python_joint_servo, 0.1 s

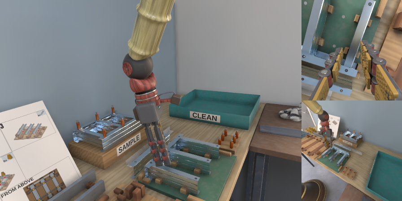R joints 39 43 0 103 -11 43 -31, 446 -383 91, -20 0 -98, -1 100 0, 34. Torso joints 310. Base. Camera 341 145 431, 23 -93 -30, -97 -22 -7
arm.servo_j([0.684, 0.758, -0.004, 1.798, -0.188, 0.750, -0.546])
arm.gripper.move(0.034)
torso.move(0.310)
base.move(0.000, 0.000, 0.000)

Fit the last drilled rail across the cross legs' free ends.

arm.servo_j([0.646, 0.794, -0.014, 1.743, -0.273, 0.823, -0.596])
